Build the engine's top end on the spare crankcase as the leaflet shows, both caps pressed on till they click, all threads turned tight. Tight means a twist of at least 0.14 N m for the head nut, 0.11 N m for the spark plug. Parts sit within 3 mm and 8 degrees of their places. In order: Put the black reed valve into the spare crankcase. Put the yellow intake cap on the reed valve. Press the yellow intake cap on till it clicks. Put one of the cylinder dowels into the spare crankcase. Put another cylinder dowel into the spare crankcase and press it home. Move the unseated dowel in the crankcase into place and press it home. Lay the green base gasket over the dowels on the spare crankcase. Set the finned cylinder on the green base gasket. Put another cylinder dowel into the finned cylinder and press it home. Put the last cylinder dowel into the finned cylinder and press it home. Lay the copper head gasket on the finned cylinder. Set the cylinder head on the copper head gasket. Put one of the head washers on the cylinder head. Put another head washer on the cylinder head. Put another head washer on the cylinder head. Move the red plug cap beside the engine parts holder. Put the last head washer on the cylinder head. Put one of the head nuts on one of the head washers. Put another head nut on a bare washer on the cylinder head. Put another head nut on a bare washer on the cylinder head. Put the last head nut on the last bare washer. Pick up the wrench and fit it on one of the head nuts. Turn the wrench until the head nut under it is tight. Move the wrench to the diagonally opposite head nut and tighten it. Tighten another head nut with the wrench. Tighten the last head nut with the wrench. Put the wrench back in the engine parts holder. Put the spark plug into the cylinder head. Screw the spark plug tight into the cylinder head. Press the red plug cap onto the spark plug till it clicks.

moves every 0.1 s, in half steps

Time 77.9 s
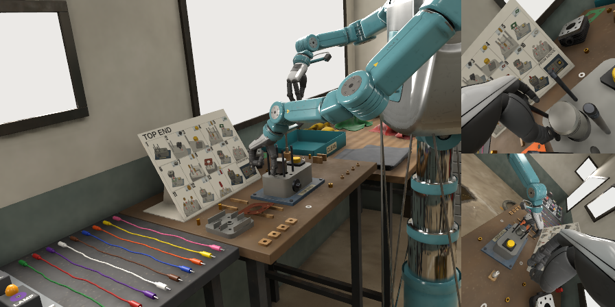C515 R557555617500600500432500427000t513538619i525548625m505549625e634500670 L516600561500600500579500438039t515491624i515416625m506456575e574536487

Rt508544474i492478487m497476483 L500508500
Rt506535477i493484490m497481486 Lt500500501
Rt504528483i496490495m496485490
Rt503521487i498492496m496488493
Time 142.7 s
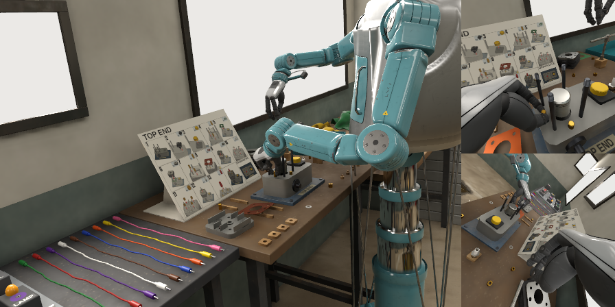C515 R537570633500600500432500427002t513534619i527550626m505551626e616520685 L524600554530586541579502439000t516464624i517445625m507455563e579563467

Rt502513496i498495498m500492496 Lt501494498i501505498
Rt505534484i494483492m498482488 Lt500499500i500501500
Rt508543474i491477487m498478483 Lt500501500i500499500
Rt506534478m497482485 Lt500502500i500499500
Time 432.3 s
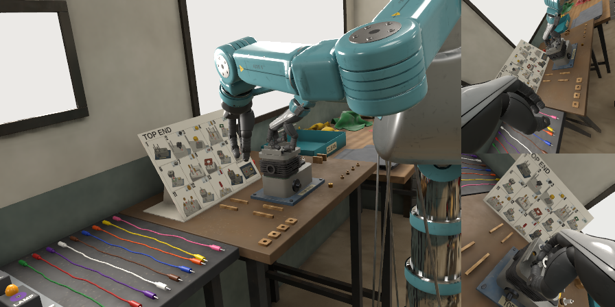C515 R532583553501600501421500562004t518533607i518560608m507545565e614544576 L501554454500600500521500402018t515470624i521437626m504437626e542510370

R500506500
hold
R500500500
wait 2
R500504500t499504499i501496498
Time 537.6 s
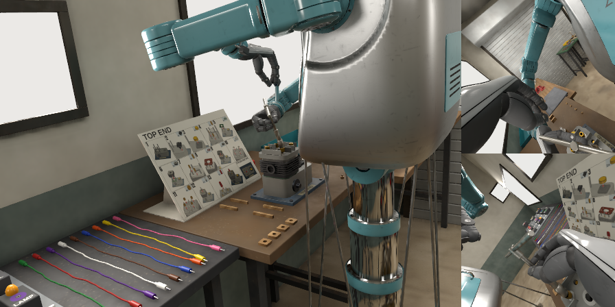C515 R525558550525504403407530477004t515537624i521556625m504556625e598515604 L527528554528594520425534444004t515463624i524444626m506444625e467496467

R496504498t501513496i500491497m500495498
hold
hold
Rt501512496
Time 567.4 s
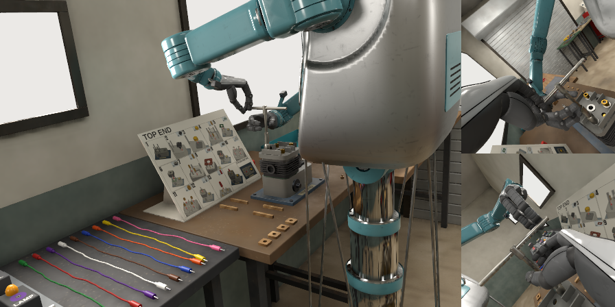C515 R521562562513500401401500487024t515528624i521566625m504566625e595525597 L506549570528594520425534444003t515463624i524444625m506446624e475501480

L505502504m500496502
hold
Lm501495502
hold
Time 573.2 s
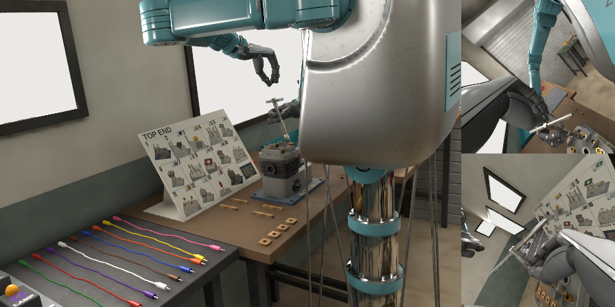C515 R533557567485495401406530513004t515538624i521556625m504557625e622514604 L528528554528594521425534444004t515463624i524444626m506443625e466484468

hold
hold
hold
R501502498502496496500
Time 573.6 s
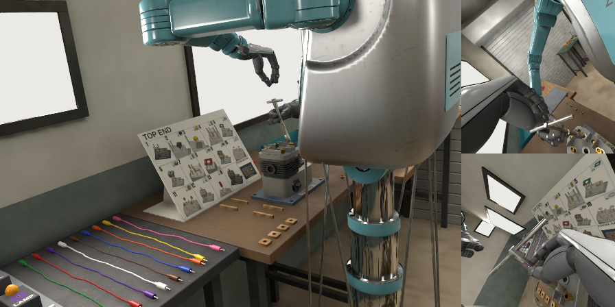C515 R533557567485495401406530512004t515538624i521556625m504557625e622514604 L527528554528594520425534444004t515463624i524444626m506443625e466484468

R498504499503494493500
R498504499
R500504500501498498500
hold
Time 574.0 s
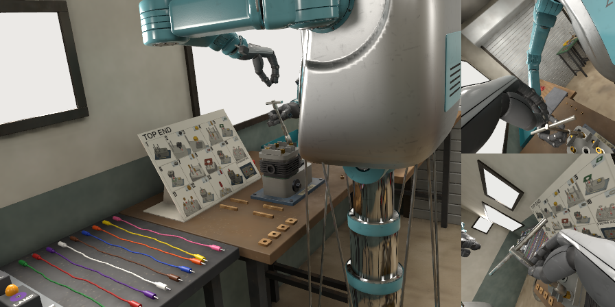C515 R533559567488496401406533510004t515538624i521556625m504557625e621513605 L527528554528594520425534444004t515463624i524444626m506443625e466484468

R500502500
hold
hold
hold
R503500499499500497500
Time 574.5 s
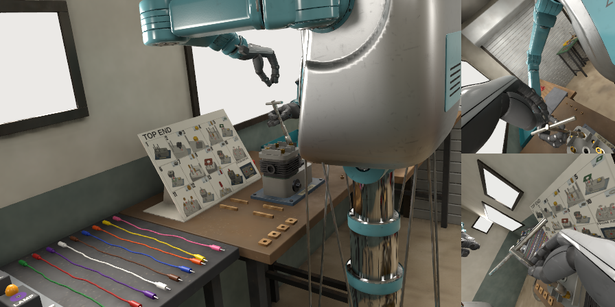C515 R533559567488496401406533510004t515538624i521556625m504557625e620513605 L527528554528594520425534444004t515463624i524444626m506443625e466484468

hold
hold
R503498499
R505500498
R508500497
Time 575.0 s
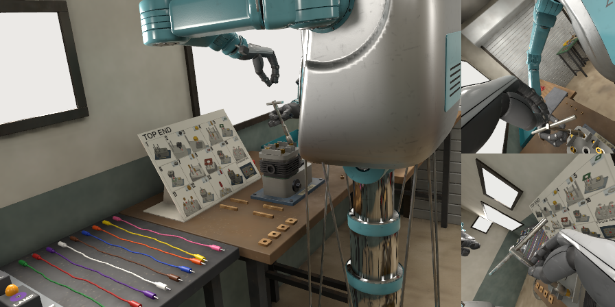C515 R534559567488496401407534510004t515538624i521556625m504557625e621513605 L527528554528594520425534444004t515463624i524444626m506443625e466484468

R508498497500498504500
R508498497503498508500
R510498498505500513500
R512496497506500516500t504516494i499489496m500494497
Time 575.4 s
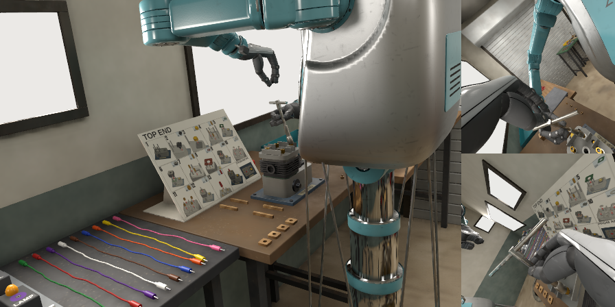C515 R536559566489498401405529510004t515538624i521556625m504557625e622513605 L527528554528594520425534444004t515463624i524444626m506443625e466484468

R513496495505500518500
R513498495505500518500
R513498495505500518500
R512498497505500518500
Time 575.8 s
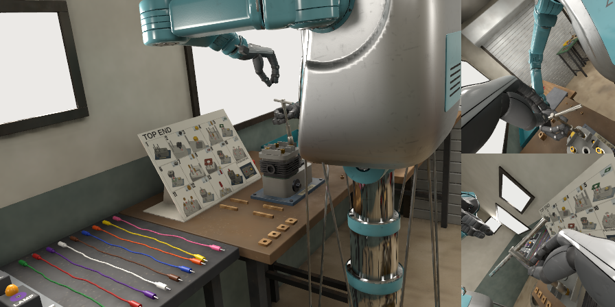C515 R539558565489500401402516511004t515538624i521556625m504557625e625514603 L527528554528594520425534444004t515463624i524444626m506443625e466484468

R512498497503500517500
R512500499504500515500
R507500499502500510500
R503500499502500505500
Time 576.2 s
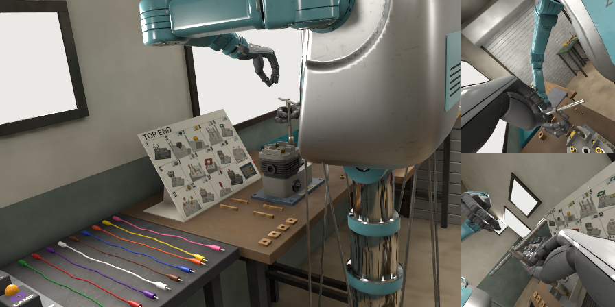C515 R541558565489502401401505512004t515538624i521556625m504557625e626516602 L527528554528594520425534444004t515463624i524444626m506443625e466484468

hold
hold
R500500500
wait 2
R500508500t504517493i499488495
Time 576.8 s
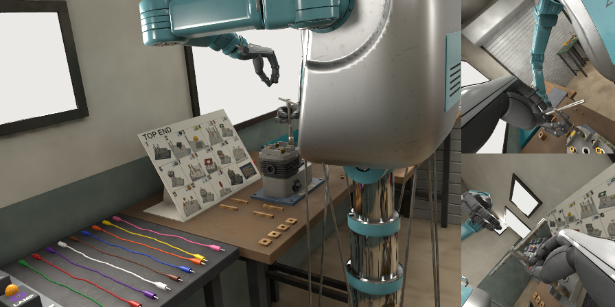C515 R541559564489503401401504511004t515538624i521556625m504557625e626516602 L527528554528594520425534444004t515463624i524444626m506443625e466484468

R500514500t503513495i499491496m500495498 L500502500
R500512500t501504499i500497499m500498499 L501518503
Rt500499500i500501500m500501500 L502538505
Rt500499500i500502500m500502500 L504552506
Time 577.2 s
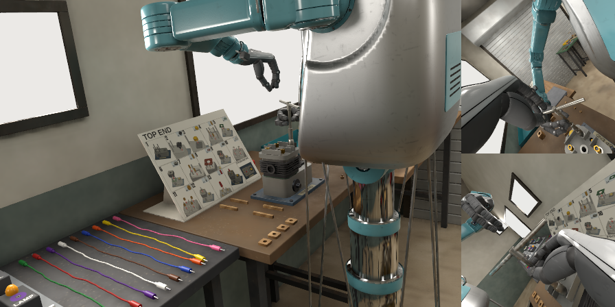C515 R541561564489502401401504511006t515536624i521556625m504558625e626517602 L528531555528594520425534444004t515463624i524444626m506443625e467486469

R500500500t500499500i500502500m500502500 L504556506e506526511
R500506500498500505500t500498500i500502500m500503500e491506500 L505550504e505522509
R499512502496500509500t500494500i500506500m500505500 L503540503
R499510502497500507500t500493500i500508500m500506500 L502522501
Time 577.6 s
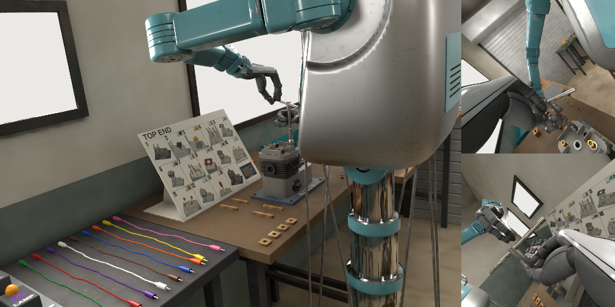C515 R541562565489500401401501511015t515532624i521561625m504562625e624518602 L528542556528594520425534444004t515463624i524444626m506443625e468492470

hold
Rt500497500
Rm500501500
hold
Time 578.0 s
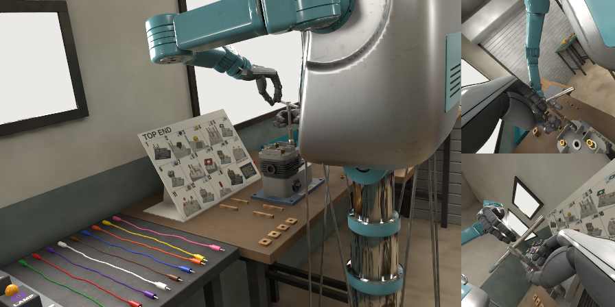C515 R541562565489500401401500511023t515528624i521566625m504566625e624519601 L529543556528594520425534444004t515463624i524444626m506443625e468493470

hold
hold
L499510502
L499520506
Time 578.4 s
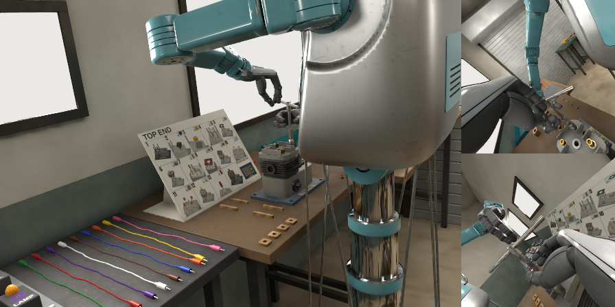C515 R541562565489500401401500511023t515528624i521566625m504566625e624519601 L528543556528594521425534444004t515463624i524444626m506443625e468493470

L498524514
L498520523
L497516536
L500510550
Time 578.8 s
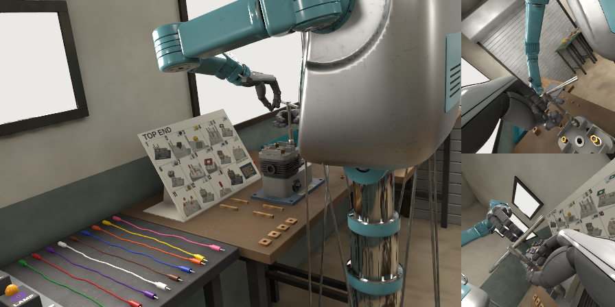C515 R541562565489500401401500511023t515528624i521566625m504566625e624519601 L528548562528594520425534444004t515463624i524444626m506443625e470497474

L519504565
L543500571e545500570
L570500555e543488565
L587500525
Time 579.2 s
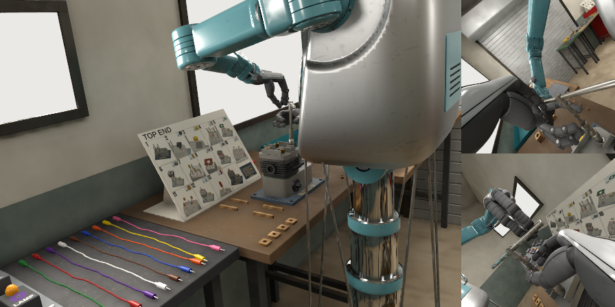C515 R541562565489500401401500511023t515528624i521566625m504566625e624519601 L539548574528594520425534444004t515463624i524444625m506443625e479498487

L588500484
L575500450
L544500421
L512500409e465440465
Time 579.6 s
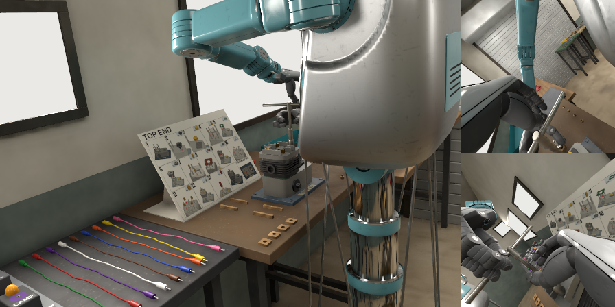C515 R541562565489500401401500511023t515528624i521566625m504566625e624519601 L551548563527594521425534444004t514463624i524444626m506443625e478491488

L473500414e454462440
L440500432
L418502464
L409502499
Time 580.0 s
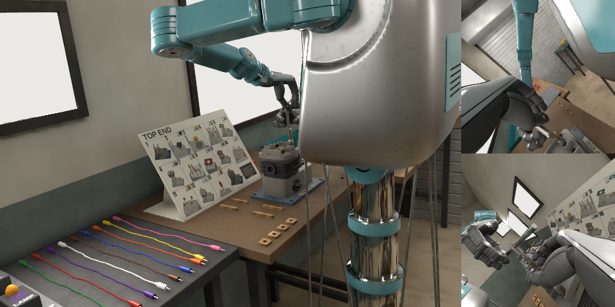C515 R541562565489500401401500511023t515528624i521566625m504566625e624519601 L541548551527594521425535444004t515463624i524444626m506443625e469489474

L419502539
L441500568e517532525
L476500588
L512500593
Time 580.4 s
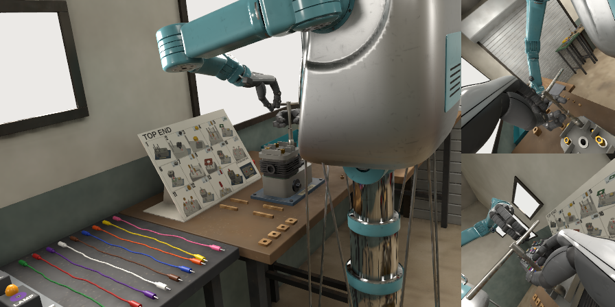C515 R541562565489500401401500511023t515528624i521566625m504566625e624519601 L528548563528594520425535444004t515463624i524444626m506443625e472498477

L549500576
L576500551e542488562
L589500511
L587500475
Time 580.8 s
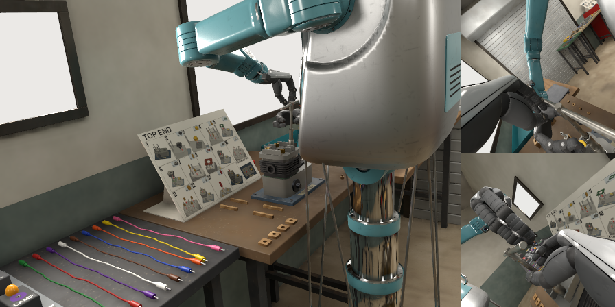C515 R541562565489500401401500511023t515528624i521566625m504566625e624519601 L542549574528594520425534444004t515463624i524444625m506443625e481497490

L568500440
L540500419
L500500410e462448457
L466502415
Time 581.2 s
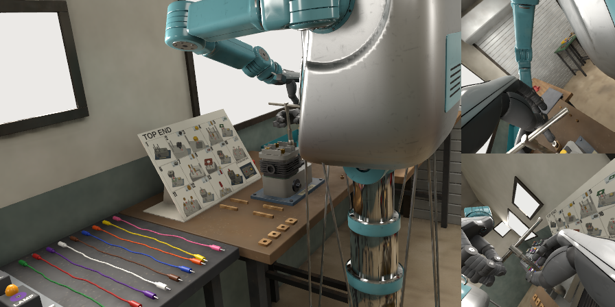C515 R541562565489500401401500511023t515528624i521566625m504566625e624519601 L550548557527594521425534444004t515463624i524444626m506443625e476486486

L433500440
L414500471
L412502511
L421502546e503544493
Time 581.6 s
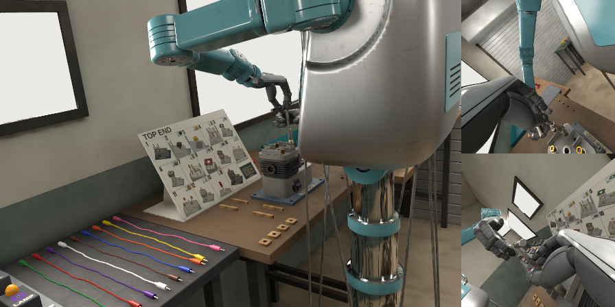C515 R541562564489500401401500511023t515528624i521566625m504566625e624519601 L533549554528594521425535444004t515463624i524444626m506443625e468493471

L450502574
L482500590
L525500587
L555498573
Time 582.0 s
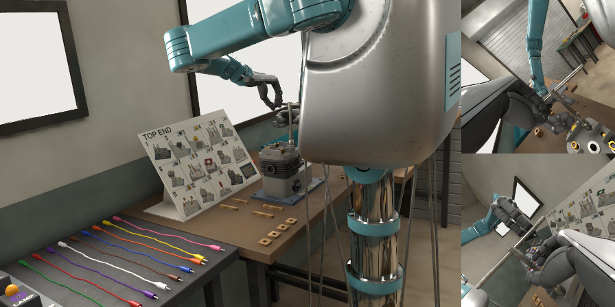C515 R541562565489500401401500511023t515528624i521566625m504566625e624519601 L530549569528594520425535444004t515463624i524444626m506444625e475499482

L581500540e537482556
L592500506
L583500467
L563500436
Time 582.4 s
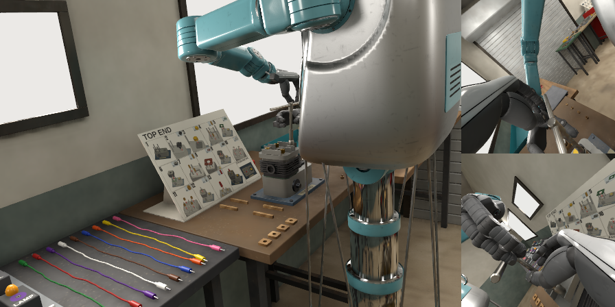C515 R541562565489500401401500511023t515528624i521566625m504566625e624519601 L548549572527594520425534444004t515463624i524444625m506444625e481494490

L527500414
L493502407
L456500421e452482431
L428500444
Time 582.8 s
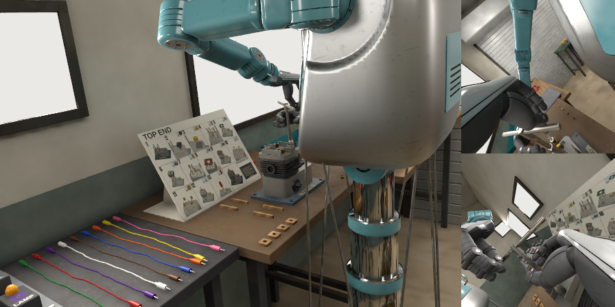C515 R541562565489500401401500511023t515528624i521566625m504566625e624519601 L545549553527594521425534444004t515463624i524444626m506444625e473486481

L413500483
L411502518
L427502555e507542503
L455502581
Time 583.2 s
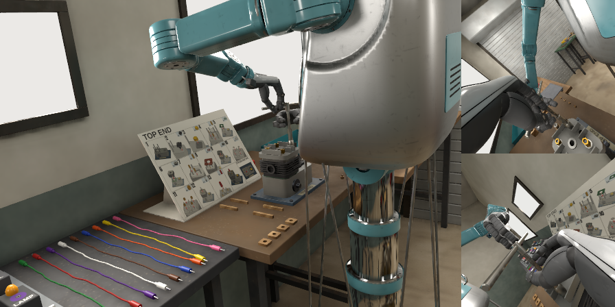C515 R541562564489500401401500511023t515528624i521566625m504566625e624519601 L529549559528594521425535444004t515463624i524444626m506443625e469495472

L496500592
L532500586
L564500563
L584500533e536480553
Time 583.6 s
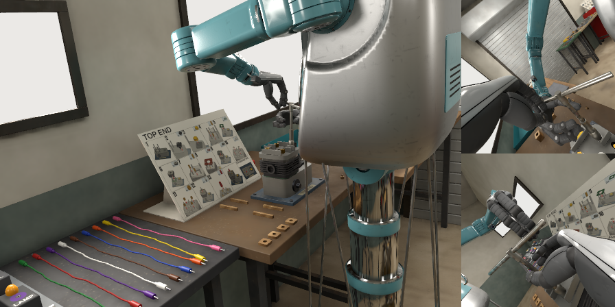C515 R541562565489500401401500511023t515528624i521566625m504566625e624519601 L537549574528594520425534444004t515463624i524444625m506443625e479499487

L590500494
L581500459
L554500428
L520500410
